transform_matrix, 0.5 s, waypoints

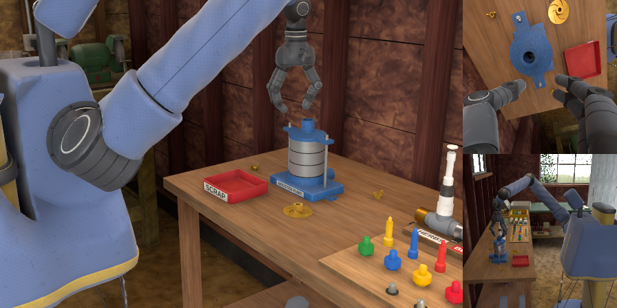R 703 -76 243, 0 1 -100, -94 34 0, 50, tips 0 -37 176, 15 36 178, -15 36 178. Base. Camera -263 -1198 594, 53 79 -32, 83 -56 -2
matrix: -0.342 -0.940 0.005 0.703 -0.940 0.342 0.010 -0.076 -0.011 -0.001 -1.000 0.243; gripper: 0.050; thumb: 0.000 -0.037 0.176; index: 0.015 0.036 0.178; middle: -0.015 0.036 0.178
base: 0.000 0.000 0.000

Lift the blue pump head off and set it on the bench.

matrix: -0.342 -0.940 0.003 0.711 -0.940 0.342 0.003 -0.127 -0.004 -0.002 -1.000 0.223; index: 0.015 0.037 0.179; middle: -0.015 0.035 0.178
